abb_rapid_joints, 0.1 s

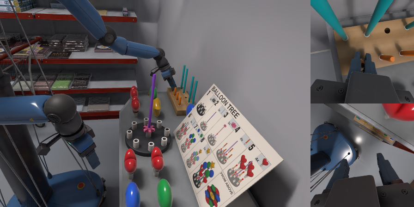R joints -3 -13 113 10 -93 -55, 379 -160 122, 12 18 -98, 86 -51 1, 63. L joints 37 32 43 23 -53 -49, 603 526 78, 50 -1 -87, -2 -100 0, 11. Torso joints 837. Base. Camera 644 -562 622, -12 84 -53, 98 17 6
T_ROB_R: MoveAbsJ [-3.2,-13.0,113.3,10.2,-92.9,-55.0], vmax, fine, tool0;
T_ROB_R: g_MoveTo 63.0;
T_ROB_L: MoveAbsJ [37.1,31.6,43.1,22.7,-52.7,-48.8], vmax, fine, tool0;
T_ROB_L: g_MoveTo 10.5;
Set_torso [837.3];
Set_base [0.0,0.0,0.0];

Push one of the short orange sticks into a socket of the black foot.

T_ROB_R: MoveAbsJ [-3.2,-13.1,113.4,10.2,-92.9,-55.0], vmax, fine, tool0;
T_ROB_L: MoveAbsJ [37.2,30.3,47.9,21.7,-55.9,-47.1], vmax, fine, tool0;
T_ROB_L: g_MoveTo 0.0;
Set_base [0.0,0.2,0.0];
